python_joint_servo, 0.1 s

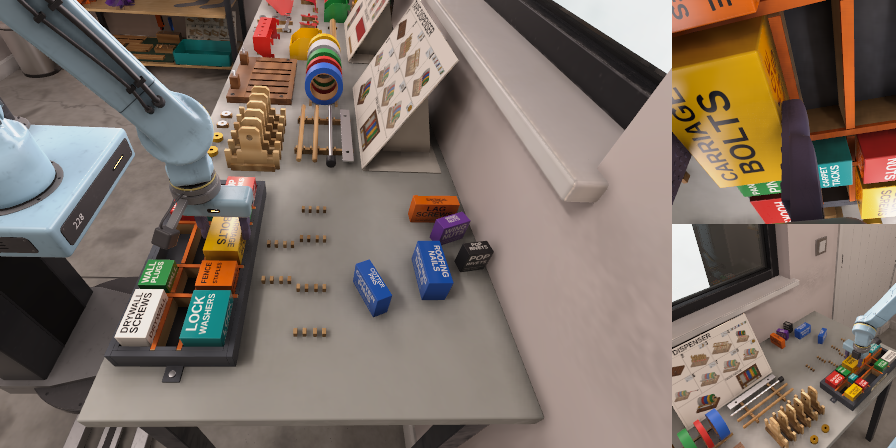R joints 43 38 35 126 -54 35 -72, 451 -113 68, 0 0 -100, -100 1 0, 54. Torso joints 517. Base. Camera 630 -509 510, 5 69 -73, 100 -2 6
arm.servo_j([0.759, 0.665, 0.614, 2.192, -0.947, 0.602, -1.250])
arm.gripper.move(0.054)
torso.move(0.517)
base.move(0.000, 0.000, 0.000)

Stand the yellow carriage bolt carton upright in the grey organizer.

arm.servo_j([0.750, 0.671, 0.600, 2.195, -0.956, 0.585, -1.234])
arm.gripper.move(0.040)
